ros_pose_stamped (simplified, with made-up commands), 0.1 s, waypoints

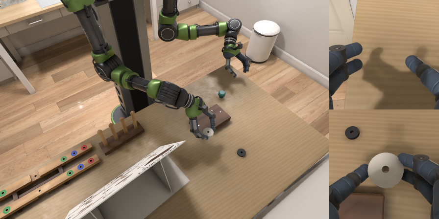R 621 -12 95, 71 7 -70, 11 -99 0, 34, tips 0 -25 145, 12 25 146, -12 27 146. L 425 376 61, 82 -9 -57, -10 -99 0, 55, tips 0 37 145, 12 -36 146, -12 -36 146. Base. Camera 929 -399 874, -52 32 -80, 56 83 -4
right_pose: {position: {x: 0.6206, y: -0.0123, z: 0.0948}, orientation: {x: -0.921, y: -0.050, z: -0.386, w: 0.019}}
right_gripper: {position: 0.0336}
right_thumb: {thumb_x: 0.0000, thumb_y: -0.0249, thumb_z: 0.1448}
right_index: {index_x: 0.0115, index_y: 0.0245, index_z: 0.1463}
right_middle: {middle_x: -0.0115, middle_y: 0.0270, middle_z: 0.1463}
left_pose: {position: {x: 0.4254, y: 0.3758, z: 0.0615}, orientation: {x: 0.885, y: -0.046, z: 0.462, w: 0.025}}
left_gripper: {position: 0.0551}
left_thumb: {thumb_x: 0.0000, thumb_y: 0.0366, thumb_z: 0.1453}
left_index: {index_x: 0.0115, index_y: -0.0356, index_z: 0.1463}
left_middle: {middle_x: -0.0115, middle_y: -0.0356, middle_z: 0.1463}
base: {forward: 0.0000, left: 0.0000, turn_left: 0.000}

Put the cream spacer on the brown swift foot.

right_pose: {position: {x: 0.5183, y: 0.0328, z: 0.1248}, orientation: {x: -0.903, y: -0.189, z: -0.377, w: 0.078}}
right_gripper: {position: 0.0196}
right_thumb: {thumb_x: 0.0000, thumb_y: -0.0137, thumb_z: 0.1414}
right_index: {index_x: 0.0115, index_y: 0.0155, index_z: 0.1436}
right_middle: {middle_x: -0.0115, middle_y: 0.0169, middle_z: 0.1439}
left_pose: {position: {x: 0.4254, y: 0.3755, z: 0.0623}, orientation: {x: 0.887, y: -0.045, z: 0.458, w: 0.023}}
left_gripper: {position: 0.0546}
left_thumb: {thumb_x: 0.0000, thumb_y: 0.0367, thumb_z: 0.1451}
left_index: {index_x: 0.0115, index_y: -0.0352, index_z: 0.1471}
left_middle: {middle_x: -0.0115, middle_y: -0.0352, middle_z: 0.1471}
